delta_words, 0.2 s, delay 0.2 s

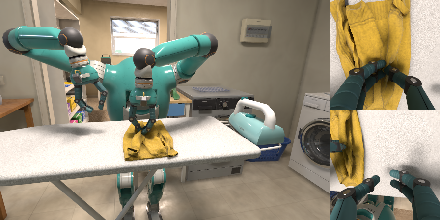R -250 180 647, 23 97 4, -96 23 -16, 20, tips 0 -19 145, 12 18 146, -12 18 146. L -75 243 601, -5 100 -1, -100 -5 -8, 0, tips 0 5 146, 12 -6 147, -12 -4 147. Camera 1165, 1 28 96, 100 -2 0

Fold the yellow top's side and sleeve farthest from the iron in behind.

R right 0 open 1t500499500i500500500m500501500 L left 8 up 11 near 1 tipright 2t500470481i500522488m500523487
